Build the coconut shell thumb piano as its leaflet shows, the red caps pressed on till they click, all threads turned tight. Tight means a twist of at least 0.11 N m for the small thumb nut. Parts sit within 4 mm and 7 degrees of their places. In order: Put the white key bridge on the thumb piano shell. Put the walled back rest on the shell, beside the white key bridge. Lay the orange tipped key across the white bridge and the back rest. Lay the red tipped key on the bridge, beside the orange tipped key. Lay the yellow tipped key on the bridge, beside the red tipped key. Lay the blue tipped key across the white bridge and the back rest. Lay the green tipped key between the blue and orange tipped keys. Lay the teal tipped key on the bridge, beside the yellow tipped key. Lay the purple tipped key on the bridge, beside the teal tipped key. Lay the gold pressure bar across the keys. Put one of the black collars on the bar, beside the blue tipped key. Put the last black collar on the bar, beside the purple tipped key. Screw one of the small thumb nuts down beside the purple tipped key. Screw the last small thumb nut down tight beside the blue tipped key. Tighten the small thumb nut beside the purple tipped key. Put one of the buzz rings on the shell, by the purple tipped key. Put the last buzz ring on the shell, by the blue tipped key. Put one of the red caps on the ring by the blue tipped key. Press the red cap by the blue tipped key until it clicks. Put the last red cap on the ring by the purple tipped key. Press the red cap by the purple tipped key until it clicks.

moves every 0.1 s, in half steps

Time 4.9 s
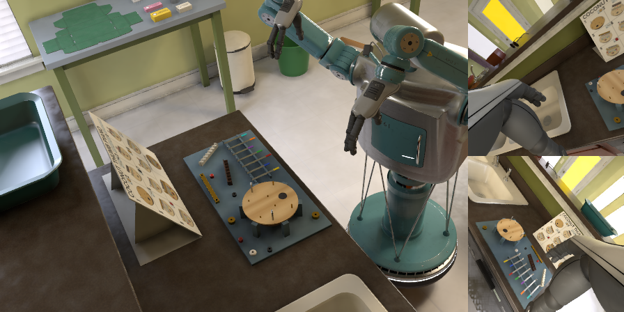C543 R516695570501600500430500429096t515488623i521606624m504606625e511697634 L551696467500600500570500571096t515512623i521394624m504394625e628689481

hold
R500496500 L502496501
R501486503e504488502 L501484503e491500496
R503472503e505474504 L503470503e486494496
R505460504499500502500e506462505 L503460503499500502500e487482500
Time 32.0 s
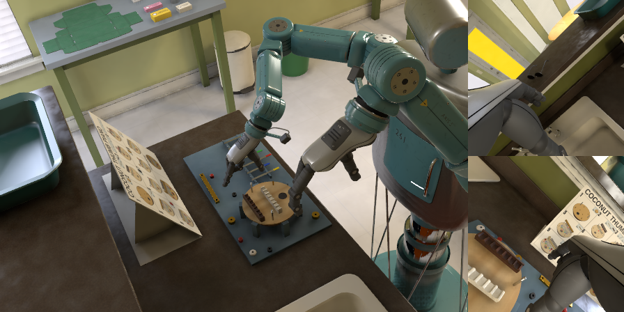C543 R474754499498600499409498458072t515487623i515605624m506544574e510693582 L517654389500600500590500544096t515512623i521394624m504394625e587659401

R490492540500498500500t500514502i500492502e516492532
R482490567t500516501i500488501
R477494587501498498500t500512500i500488501
R475500596t500510500i500490500
R472502597t500511500i500489500
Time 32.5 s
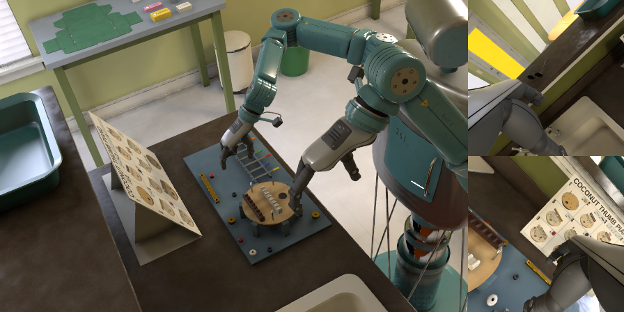C543 R470752517498600499410498457046t515506625i515590626m506544574e518694597 L517654389500600500590500544096t515512623i521394624m504394625e587659400

R472506597t500514500i500490500
R474508598501498498500t500511500i500490500
R473512600t500509500i500489500
R474518598t500508500i500488500
R474528594501500498500t500509500i500487500
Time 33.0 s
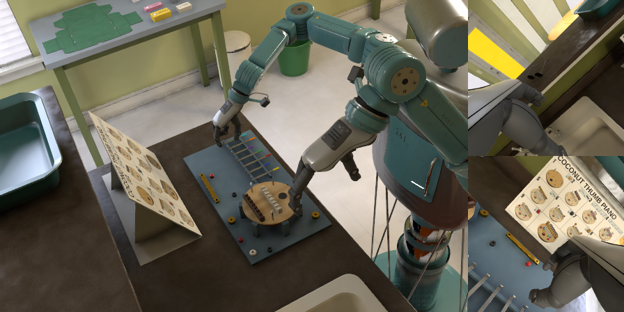C543 R463755543499600499410499456021t515522625i515573626m506544574e530698611 L517654389500600500590500544096t515512623i521394624m504394625e587659400

R476534584t500510500i500487500
R486538559t500504500i500493500
R493534534t500505499i500495499
R496522514i500495499
Rt501509498i502490497m500500498
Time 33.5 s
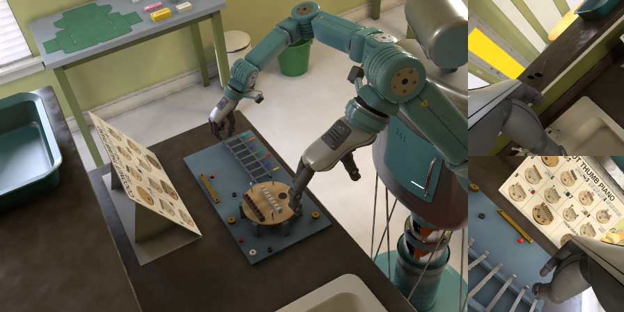C543 R459763557500600500410500456005t515531624i516560625m506544574e535700614 L517654389500600500590500544096t515512623i521394624m504394625e587659400

Rt500499500i500499500m500500501
Rt501506498i501495498m500500499
Rt500498501i499506501m500500501
R500510500
R502526501
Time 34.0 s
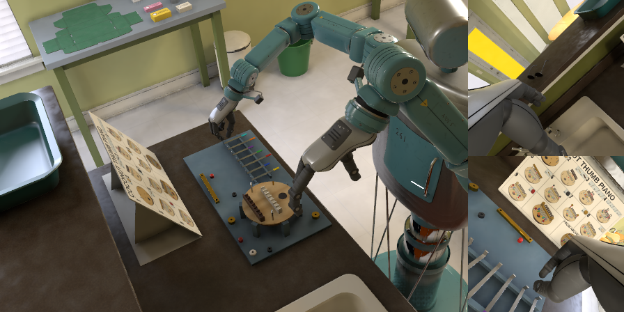C543 R459764557500600500410500456002t516534624i516559625m506544574e535700614 L517654389500600500590500544096t515512623i521394624m504394625e587659400

R503540503
R501544503
R500538500501500498500
R500528500
R500518500
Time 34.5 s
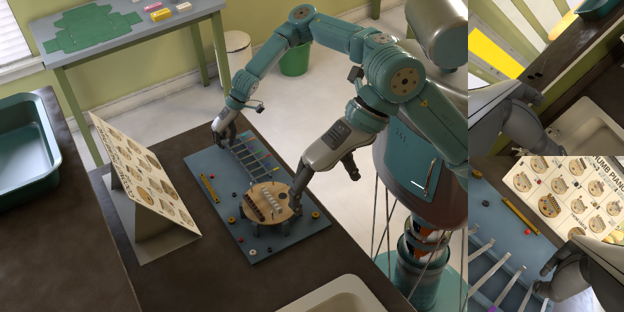C543 R459773557501600500410501456004t515533624i516560625m506544574e533702613 L517654389500600500590500544096t515512623i521394624m504394625e587659400

hold
hold
hold
Rt500505500i500497501
hold
Rt499505500i500496500
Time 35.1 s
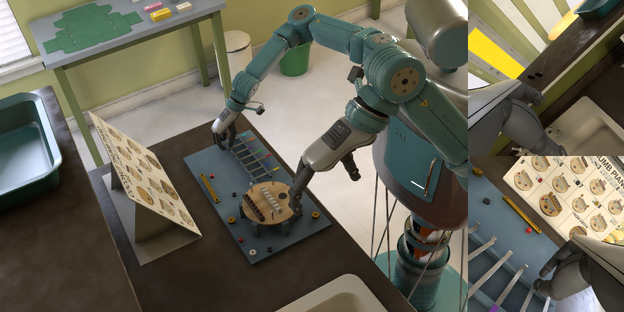C543 R459774557501600500410501456000t516536624i516559626m506544574e533702613 L517654389500600500590500544096t515512623i521394624m504394625e587659400

Rt500505500i501493500
Rt500504500
Rt500505500i501494499
R500494500t500504499i501494498
R500484500t500508497i501491497m500500497
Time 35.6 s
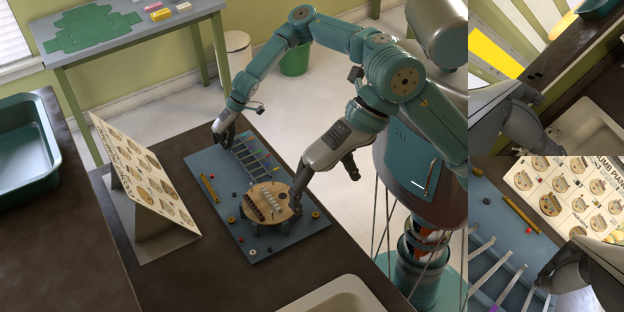C543 R459774557501600500410501456000t515540625i516553626m506544574e533702613 L517654389500600500590500544096t515512623i521394624m504394625e587659400

R503466495t501511495i502489495
R505444485500502500500i502489496m500500497
R508432464t502512496i502489496m500500497
R516432437500504500500m500500497
R522442415500504500500m500500497e467482476
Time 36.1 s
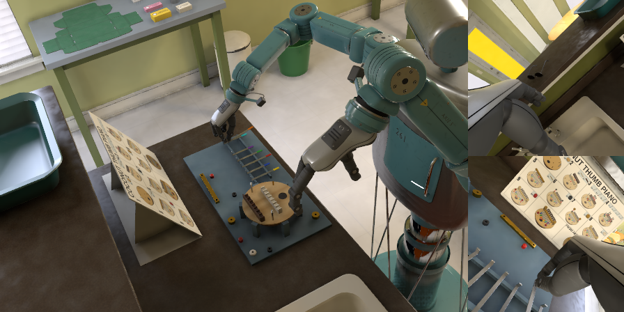C543 R461760550500600500410500457000t515541624i517553626m506544569e532700613 L517653389500600500590500544096t515512623i521394624m504394625e587659400

R525454404500506500500e459478465
R527464400500506500500m500500497e451476453
R527474398500506500500e448476445
R527478398500504500500
R528482396500504500500m500500497
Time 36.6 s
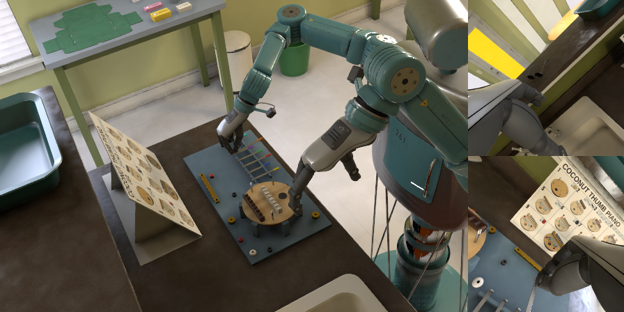C543 R468751524500600500408500462000t515542624i517553626m506544566e520694600 L517654389500600500590500544096t515512623i521394624m504394625e587659401

R529486394500506500500
R529490394500506500500
R529492394500506500500e457482407
R527494394500504500500m500501499e464478402
R527498395500504500500e471482396
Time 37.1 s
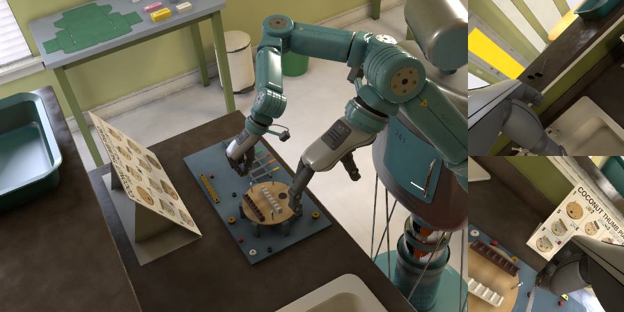C543 R476748496500600501406500467000t515542624i517553626m506544563e508689576 L517654389500600500590500544096t515512623i521394624m504394625e587659401

R528500396500506500500
R526506411
R519512436498504499500
R511520463
R504530486
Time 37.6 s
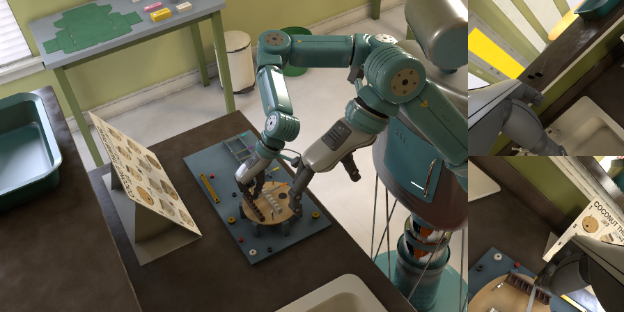C543 R481751476501600500404501470000t515542624i517553626m506545562e504689556 L517654389500600500590500544096t515512623i521394624m504394625e587659400

R501530498
R500516500
hold
hold
hold
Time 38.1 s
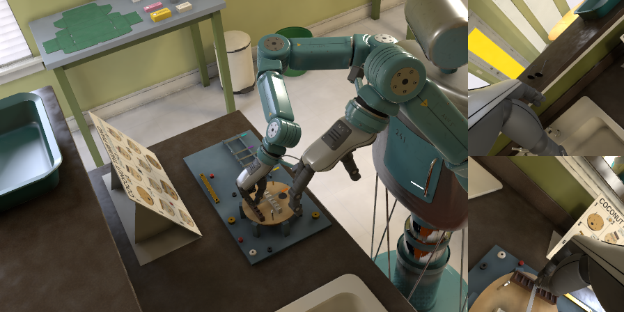C543 R481755475501600500405501470000t515542624i517553626m506545562e504692555 L517654389500600500590500544096t515512623i521394624m504394625e587659401

R500502500498502504500
R500506500497506507500
R502508501496506509500
R502506501498504510500
R501508503499504506500e500498496
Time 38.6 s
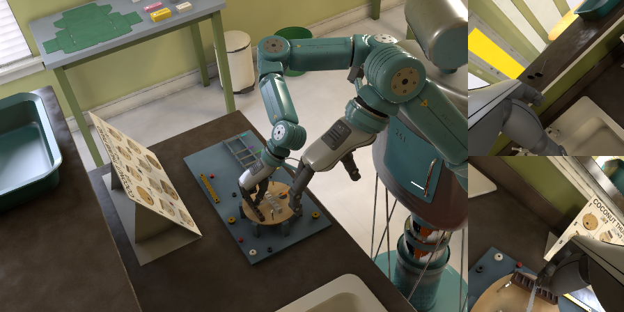C543 R481756475494600498404493474000t515542624i517553626m506545562e504693555 L517654389500600500590500544096t515512623i521394624m504394625e587659400

R501512503498502504500
R500510500499498502500
R500506500499496502500
R500506500500496500500t503511496
R500506500500496500500
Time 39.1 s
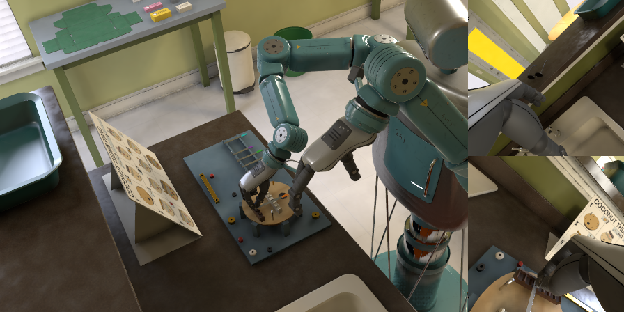C543 R481758476493600497404492472000t515542624i517553626m506545562e504693555 L517653389500600500590500544096t515512623i521394624m504394625e587659401

R498506499500496500500
R498504499500494500500
R497504501
R496504500500496500500
hold
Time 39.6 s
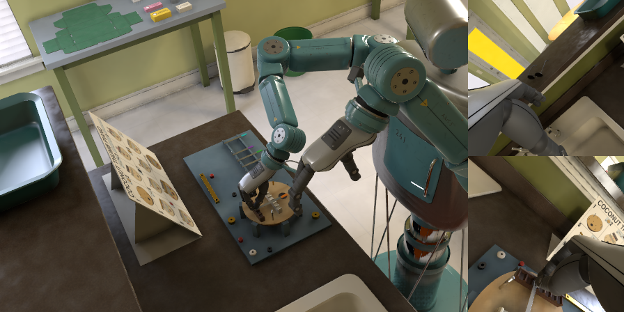C543 R481759475493600497405492468000t516542624i517553626m506545562e504694556 L517654389500600500590500544096t515512623i521394624m504394625e587659401

hold
hold
Rt501506498i501494498
Rt500501500i500499500
Rt500499500i500501500
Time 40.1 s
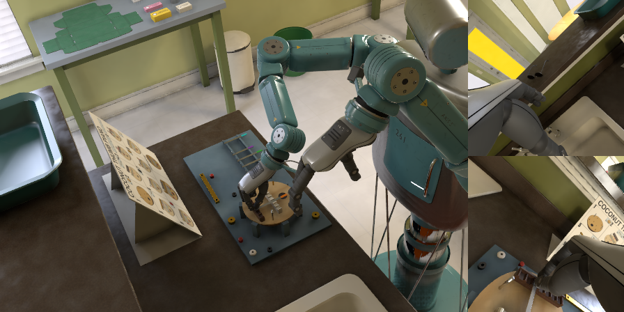C543 R481759475493600497405492468000t515541625i516554626m506545562e504694556 L517654389500600500590500544096t515512623i521394624m504394625e587659401

Rt500498500i500501500
Ri500502499
Rt500498499i499506500
Rt500496499i498512500m500499504
Ri498513500m500499506
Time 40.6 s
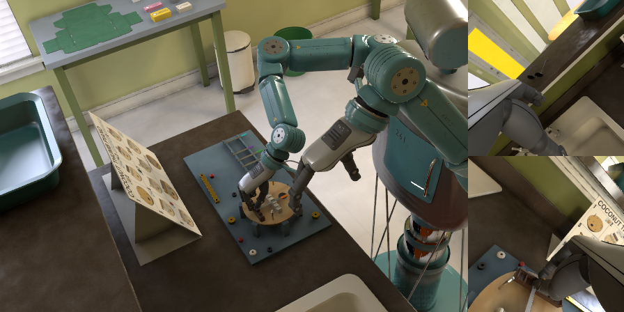C543 R481759475493600497405492468000t515536624i516558627m506544565e504694556 L517654389500600500590500544096t515512623i521394624m504394625e587659401

Ri499506498
Rt500499501i500499499
R500494500m500498504
R500484500m500499504
R500472500t500499500i500500501m500500502
